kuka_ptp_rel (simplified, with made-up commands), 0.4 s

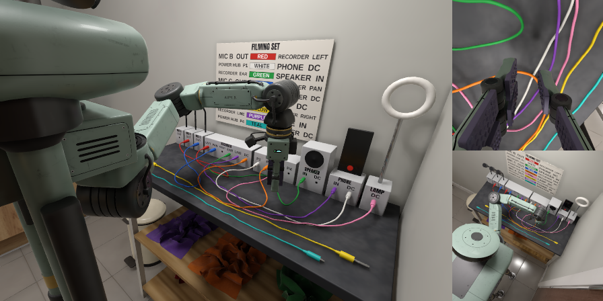R joints -37 109 71 121 -111 -95 -26, 577 -185 939, 10 -1 -100, -89 -46 -8, 22. Torso joints 584. Base. Camera 59 -414 1252, 73 58 -37, 63 -78 3

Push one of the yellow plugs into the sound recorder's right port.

PTP_REL {A1 14.36, A2 0.36, A3 3.41, A4 -6.42, A5 0.13, A6 2.02, A7 3.75}
